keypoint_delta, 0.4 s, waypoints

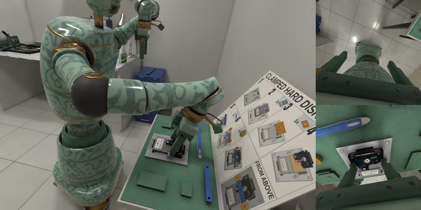R 79 369 429, -33 94 5, -16 0 -99, 65. L -63 171 879, 0 100 0, -5 0 -100, 110. Base. Camera 397, 3 47 88, 100 -7 0

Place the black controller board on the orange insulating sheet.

R500502500502499514497499484 L500500500 B500500500
